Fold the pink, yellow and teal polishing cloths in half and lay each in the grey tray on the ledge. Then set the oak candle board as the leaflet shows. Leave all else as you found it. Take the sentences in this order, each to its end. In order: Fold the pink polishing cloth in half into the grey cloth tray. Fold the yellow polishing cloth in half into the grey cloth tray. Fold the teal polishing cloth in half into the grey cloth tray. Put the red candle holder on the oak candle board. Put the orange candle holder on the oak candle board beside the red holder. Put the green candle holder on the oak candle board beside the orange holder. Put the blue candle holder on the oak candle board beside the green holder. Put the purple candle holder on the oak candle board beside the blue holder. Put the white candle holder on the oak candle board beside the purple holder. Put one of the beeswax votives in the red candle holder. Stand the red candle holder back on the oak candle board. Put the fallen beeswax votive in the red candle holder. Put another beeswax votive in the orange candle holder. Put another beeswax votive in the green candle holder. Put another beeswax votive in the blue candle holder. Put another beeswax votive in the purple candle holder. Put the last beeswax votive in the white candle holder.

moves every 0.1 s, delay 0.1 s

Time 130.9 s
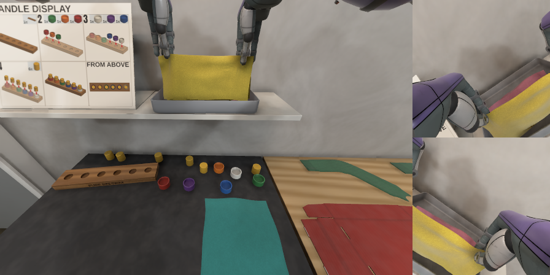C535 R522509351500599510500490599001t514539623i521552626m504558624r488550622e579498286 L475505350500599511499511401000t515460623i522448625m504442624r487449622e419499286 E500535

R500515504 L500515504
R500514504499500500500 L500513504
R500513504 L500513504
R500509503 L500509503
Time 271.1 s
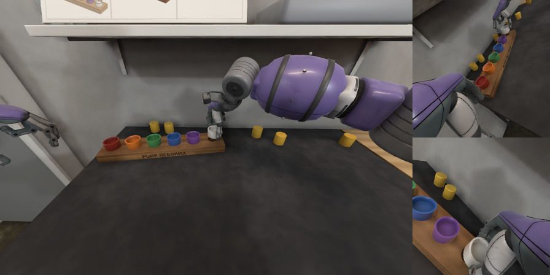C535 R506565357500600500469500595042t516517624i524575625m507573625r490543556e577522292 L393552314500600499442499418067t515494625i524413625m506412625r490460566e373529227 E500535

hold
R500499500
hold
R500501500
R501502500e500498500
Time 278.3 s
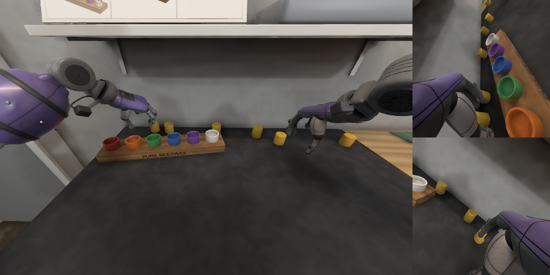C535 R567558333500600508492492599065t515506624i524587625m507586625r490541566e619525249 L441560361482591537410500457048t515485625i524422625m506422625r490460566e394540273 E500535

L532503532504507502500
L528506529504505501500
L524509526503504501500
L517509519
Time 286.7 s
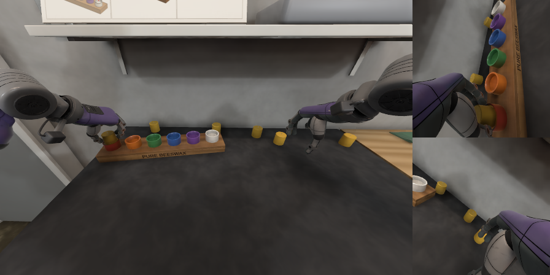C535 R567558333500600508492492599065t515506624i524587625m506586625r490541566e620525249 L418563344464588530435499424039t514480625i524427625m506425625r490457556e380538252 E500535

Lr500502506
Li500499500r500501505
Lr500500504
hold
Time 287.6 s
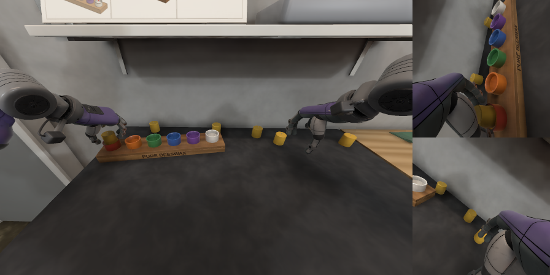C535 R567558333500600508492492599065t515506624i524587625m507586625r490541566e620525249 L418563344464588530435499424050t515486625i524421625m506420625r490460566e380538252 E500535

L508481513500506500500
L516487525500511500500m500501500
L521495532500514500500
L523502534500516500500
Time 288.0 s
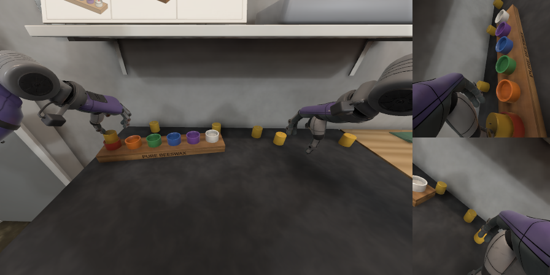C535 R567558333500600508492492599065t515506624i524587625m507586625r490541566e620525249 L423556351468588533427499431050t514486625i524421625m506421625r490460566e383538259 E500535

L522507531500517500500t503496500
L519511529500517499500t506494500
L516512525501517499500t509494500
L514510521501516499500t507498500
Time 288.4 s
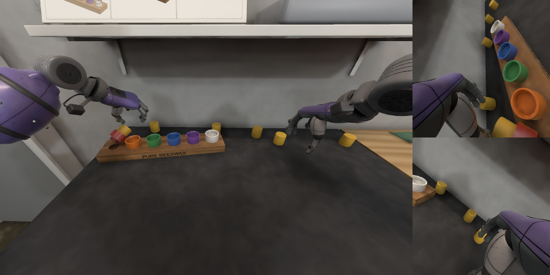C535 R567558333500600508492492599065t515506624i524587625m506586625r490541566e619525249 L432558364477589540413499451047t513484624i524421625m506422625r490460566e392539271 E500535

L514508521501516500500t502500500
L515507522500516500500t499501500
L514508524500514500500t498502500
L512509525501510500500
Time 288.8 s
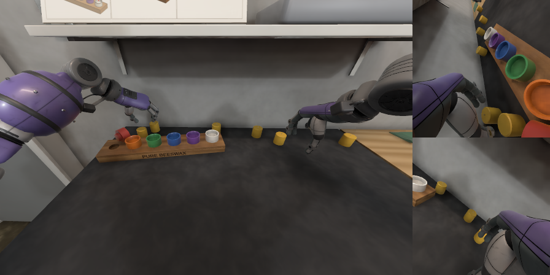C535 R567558333500600508492492599065t515506624i524587625m507586625r490541566e619525249 L438562373487589544404500473047t516483624i524421625m506422625r490460566e402541280 E500535

L509508521501505500500
L505505516
L502502509
hold
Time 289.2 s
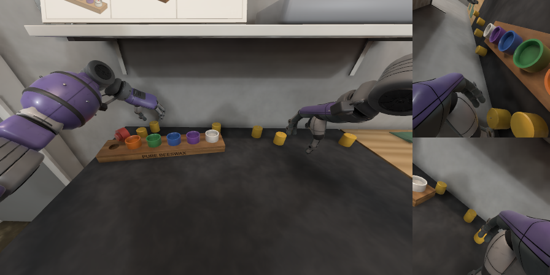C535 R567558333500600508492492599065t515506624i524587625m507586625r490541566e619525249 L442565382491589546402500480048t515484624i524421625m506422625r490460566e413539287 E500535

hold
hold
L497495496500497500500t500503500i500497500m500497500e491496496
L493490492500494500500t500505500i500496500m500495500
L486487486500489500500
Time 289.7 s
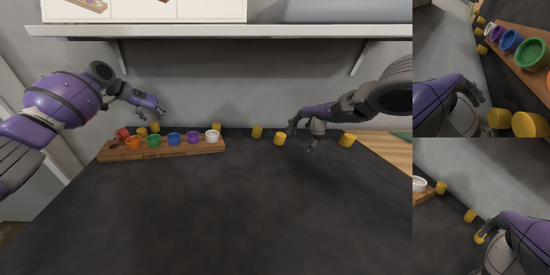C535 R567558333500600508492492599065t515506624i524587625m506586625r490541566e619525249 L441564381490588546402500478049t515485624i524421625m506421625r490460566e412538287 E500535

L482490482500485500500
L480492480500483500500
L481494479500483500500
L481495480500482500500
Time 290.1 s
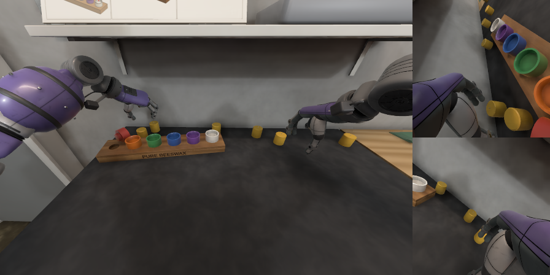C535 R567558333500600508492492599065t515506624i524587625m506586625r490541566e620525249 L434559374481588543409500459057t515489624i524418625m506417625r490460566e401538280 E500535

L481496481499483499500
L484496482498484496500
L488497484497486493500
L492498487495488489500
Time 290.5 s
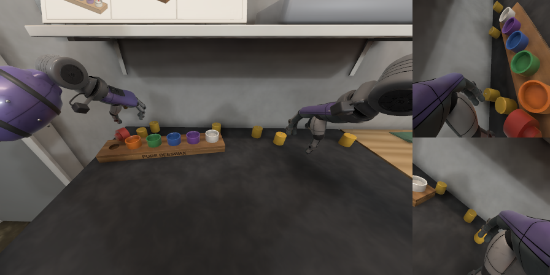C535 R567558333500600508492492599065t515506624i524587625m506586625r490541566e620525249 L426558366473589536422501438057t515489624i524418625m506417625r490460566e392538271 E500535

L495498489495490487500
L497498489495490486500
L497499489495490486500
L497499489495490486500
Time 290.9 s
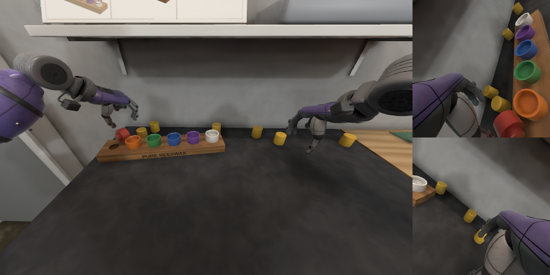C535 R567558333500600508492492599065t515506624i524587625m507586625r490541566e620525249 L424557360484595526434509426057t515489624i524418625m506417625r490460566e389539267 E500535

L496499489495491487500
L497499490495492488500
L497499491496492489500
L498499493497494491500
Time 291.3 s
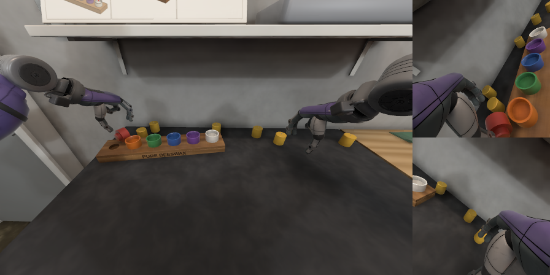C535 R567558333500600508492492599065t515506624i524587625m506586625r490541566e620525249 L423557355500598518447515416057t515489624i524418625m506417625r490460566e386540263 E500535

L498500495498496494500
L499500498499498497500
hold
L500500500
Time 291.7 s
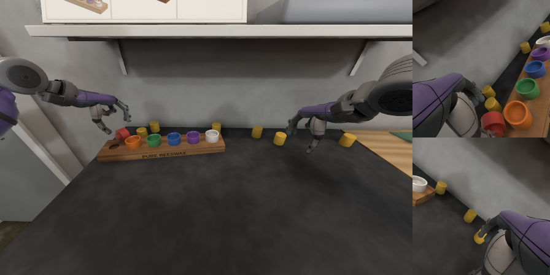C535 R567558333500600508492492599065t515506624i524587625m507586625r490541566e620525249 L423556353508598516455517413057t515489624i524418625m506417625r490460566e384540260 E500535

Le499496500
hold
hold
L500501500498502501500
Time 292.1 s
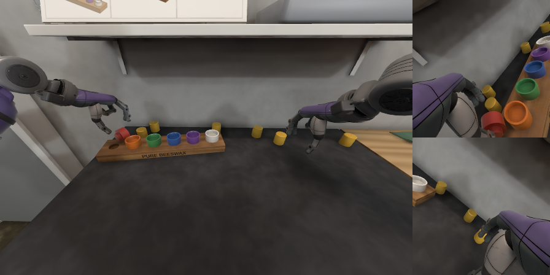C535 R567558333500600508492492599065t515506624i524587625m506586625r490541566e620525249 L423556353508598515455517413057t515489624i524418625m506417625r490460566e384539260 E500535

L500503500496505502500
L499505500494507503500
L499506500494508504500
L499508500496506503500
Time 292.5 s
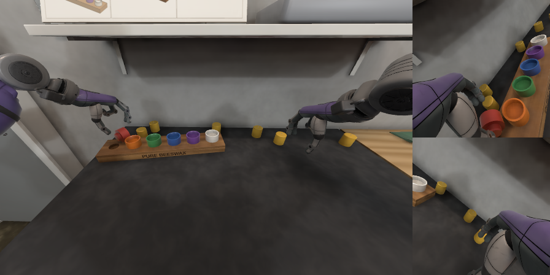C535 R567558333500600508492492599065t515506624i524587625m507586625r490541566e619525249 L423557353506599510449512415057t515489624i524418625m506417625r490460566e386538262 E500535

L500510500
L500512500499501501500
L500511500
L500508500500500500500
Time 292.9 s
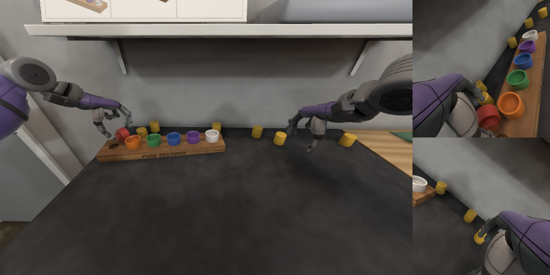C535 R567558333500600508492492599065t515506624i524587625m507586625r490541566e620525249 L422561352504600506444507417057t515489624i524418625m506417625r490460566e387539264 E500535

L500505500
L500502500
hold
hold
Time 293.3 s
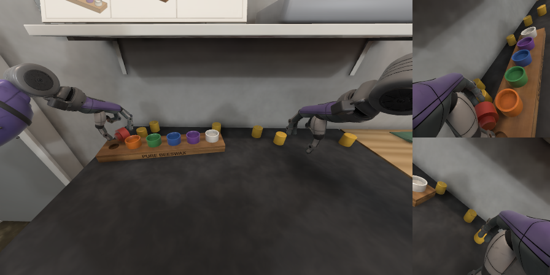C535 R567558333500600508492492599065t515506624i524587625m506586625r490541566e619525249 L422564352504600506444507417057t515489624i524418625m506417625r490460566e387540264 E500535

Lt500496500i500503500m500503500
Lt500494500i500505500m500505500
Lt500494500m500505500
Lt500495500i500505500m500505500
Lt500496500i500505500m500505500
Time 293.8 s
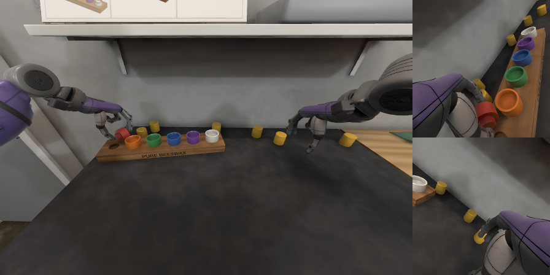C535 R567558333500600508492492599065t515506624i524587625m507586625r490541566e620525249 L422564352504600506444507417047t515484624i524422625m506422625r490460566e387540264 E500535

Lt500496500m500505500
Li500504500m500505500
Lt499497500i500504500m500505500
Lt499496500i500504500m500505500
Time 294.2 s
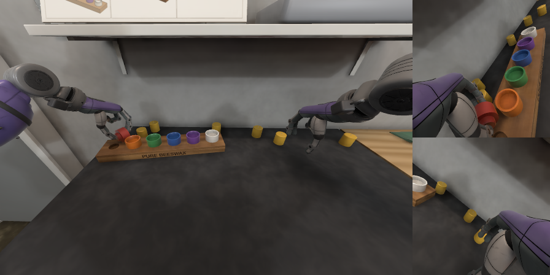C535 R567558333500600508492492599065t515506624i524587625m506586625r490541566e620525249 L422564352504600506444507417037t516480624i524427625m506428625r490460566e387540264 E500535

Li500504500m500505500
Lt500496500i500504500m500505500
Lt500501500i500504500m500506500
Li500499500m500506500
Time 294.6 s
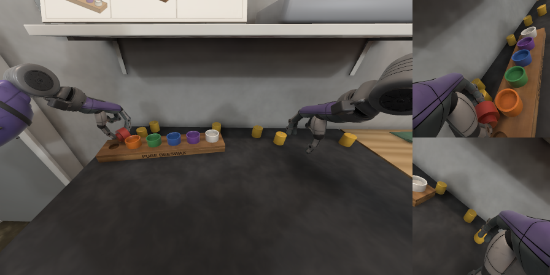C535 R567558333500600508492492599065t515506624i524587625m507586625r490541566e620525249 L422564352504600506444507417030t515477625i524432625m506433626r490460566e387540264 E500535

Lm500506500
Lm500506500
Lm500506499
Lm500506499
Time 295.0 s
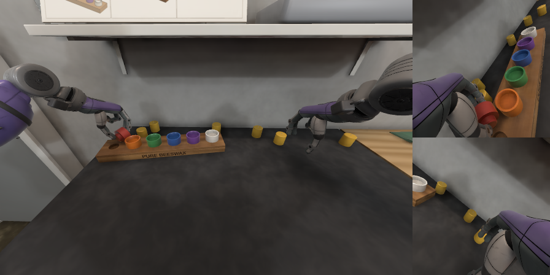C535 R567558333500600508492492599065t515506624i524587625m507586625r490541566e620525249 L422564352504600506444507417029t515479624i524430625m506440626r490460566e387540264 E500535

Lt500498500m500501499
Lt501493499i500502500m500501499
Lt501488498i500504499m499503498r500500497
Lt501486497i499505499m499505498
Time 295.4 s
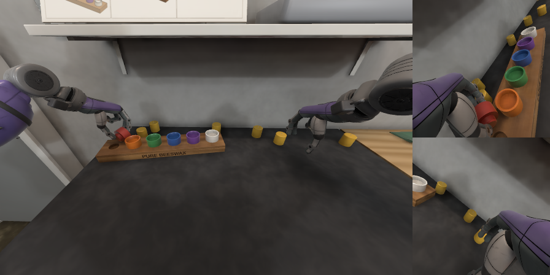C535 R567558333500600508492492599065t515506624i524587625m506586625r490541566e620525249 L422564352504600506444507417027t515478624i524431625m507442625r490460566e387540264 E500535

Lt501488498m499506498r500500497
Li499505499m500507497r500500497
Lt500489498
Lr500500497
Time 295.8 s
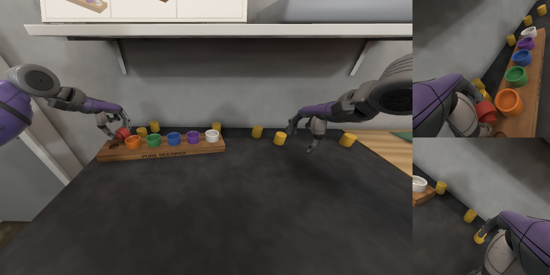C535 R567558333500600508492492599065t515506624i524587625m506586625r490541566e620525249 L422564352504600506444507417024t515476624i523433625m506442625r490459561e387540264 E500535

Lr500499497
hold
Li500503500r500499497
hold
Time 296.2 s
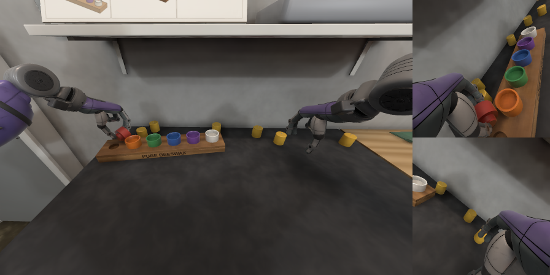C535 R567558333500600508492492599065t515506624i524587625m506586625r490541566e620525249 L422564352504600506444507417024t515476624i523433625m507442625r490459558e387540264 E500535

L500499500
Li500503499r500499499
hold
hold
L500497500
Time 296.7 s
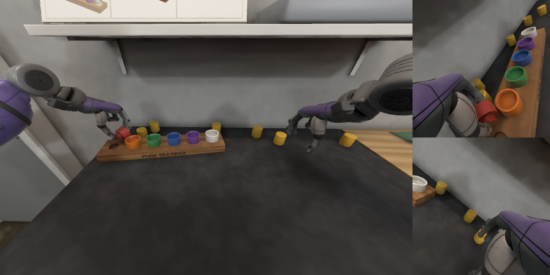C535 R567558333500600508492492599065t515506624i524587625m506586625r490541566e620525249 L422564352504600506444507417024t515476624i523433625m507442625r490457556e387540264 E500535

L500494500
L499490498
L498489496
L496488495
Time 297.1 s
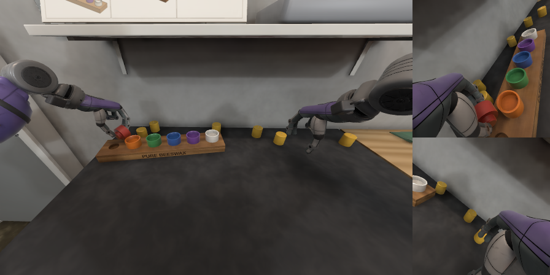C535 R567558333500600508492492599065t515506624i524587625m506586625r490541566e619525249 L422561352504600506444507417024t515476624i523433625m507442625r490457556e386539263 E500535

L496489494
L495489493
L495490493
L496492494
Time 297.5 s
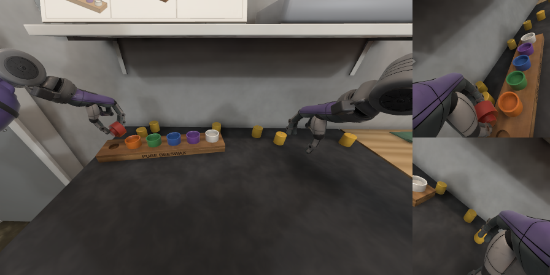C535 R567558333500600508492492599065t515506624i524587625m506586625r490541566e620525249 L421557350504600506444507417024t515476624i523433625m507442625r490457556e386538262 E500535

L498496496
L499498498
hold
hold
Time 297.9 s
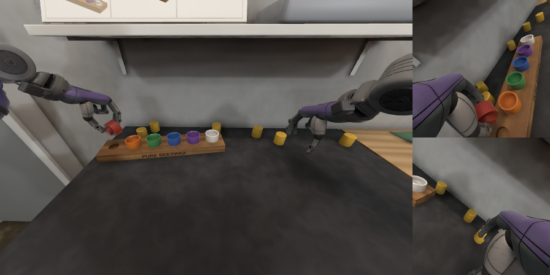C535 R567558333500600508492492599065t515506624i524587625m507586625r490541566e620525249 L419555348504600506444507417024t515476624i523433625m507442625r490457556e385537261 E500535

hold
L500500492500503500500
L500499482500506500500
L500499472500511500500
L504499466500515500500t499488497m499506498
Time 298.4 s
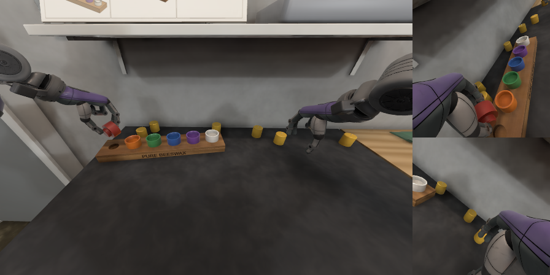C535 R567558333500600508492492599065t515506624i524587625m507586625r490541566e620525249 L420554343504600506439507421024t515476624i523433625m507442625r490457556e382537256 E500535

L511500467499516500500e491497482
L518501472499517500500
L526502480499518500500
L531503484499518500500
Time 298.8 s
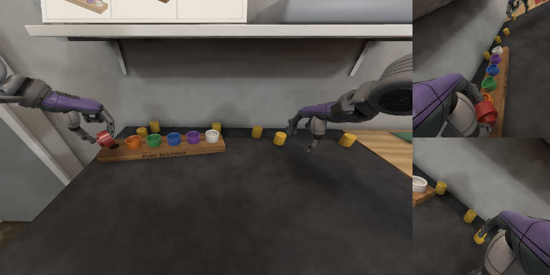C535 R567558333500600508492492599065t515506624i524587625m506586625r490541566e620525249 L424555331505600505424507435024t514476624i523433625m506442626r490457556e379537252 E500535

L533503487499517500500
L533502488499517501500
L534502490499517501500
L534503492500517500500
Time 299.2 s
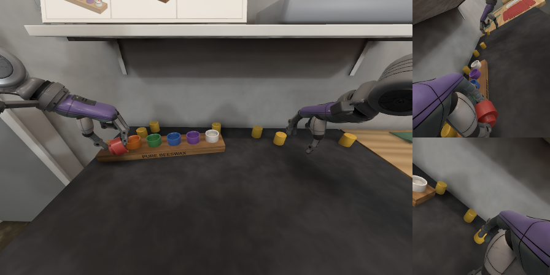C535 R567558333500600508492492599065t515506624i524587625m507586625r490541566e620525249 L437556325505600502410505457024t514476624i523433625m506442626r490457556e382539256 E500535

L535504495500518500500e515503523
L535504498500517501500e517502524
L536504501500517502500e522503528
L536504503500517502500e525503529
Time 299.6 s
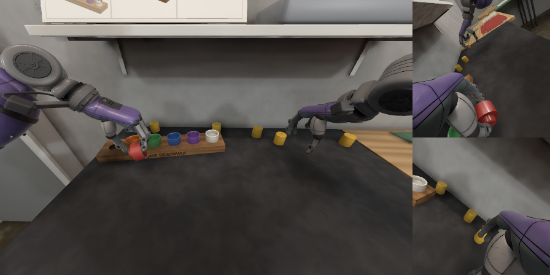C535 R567558333500600508492492599065t515506624i524587625m506586625r490541566e620525249 L452558323504600501402504481024t514476624i523433625m506442626r490457556e388540266 E500535

L536504504500518501500
L536505503500517501500t502489497
L535505502500516502500
L535504503501517502500
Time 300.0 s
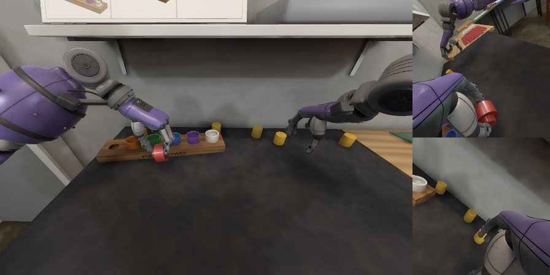C535 R567558333500600508492492599065t515506624i524587625m506586625r490541566e619525249 L467560324502600500400502507024t514476624i523433625m506442626r490457556e400542278 E500535

L536504503501517502500
L536505503500517502500
L536505502500517501500
L535506503501516501500e536495517
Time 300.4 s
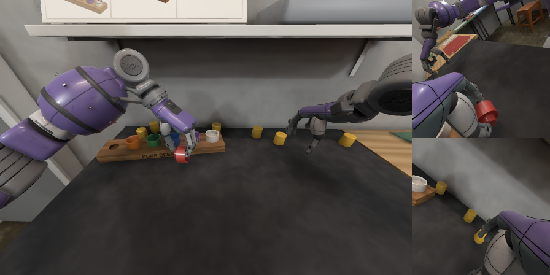C535 R567558333500600508492492599065t515506624i524587625m507586625r490541566e619525249 L483562325499600501405498532024t515476624i523433625m506442626r490457556e415542288 E500535

L533509502501515501500e534495514
L528512502501511501500
L518513501500506501500
L509512500
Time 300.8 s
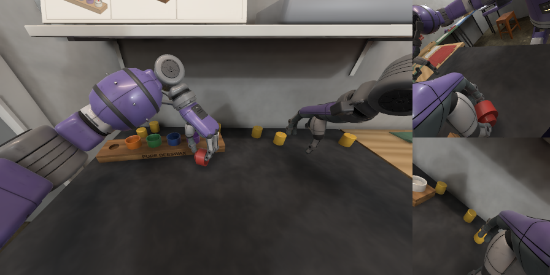C535 R567558333500600508492492599065t515506624i524587625m507586625r490541566e619525249 L496566326497600502414497551024t515476624i523433625m506442626r490457556e429541294 E500535

L504508500
hold
hold
hold
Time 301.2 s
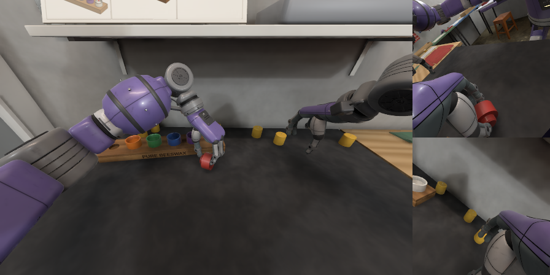C535 R567558333500600508492492599065t515506624i524587625m506586625r490541566e619525249 L499569326497600501415496553024t515476624i523433625m506442626r490457556e431542295 E500535

L499501500
L499503500
L499504500t500489498
L500503500
L500502500
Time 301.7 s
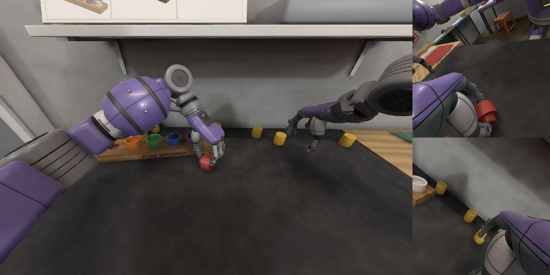C535 R567558333500600508492492599065t515506624i524587625m506586625r490541566e620525249 L499570326497600501415496552024t514476624i523433625m506442626r490457556e431543294 E500535

L500502500
hold
hold
hold
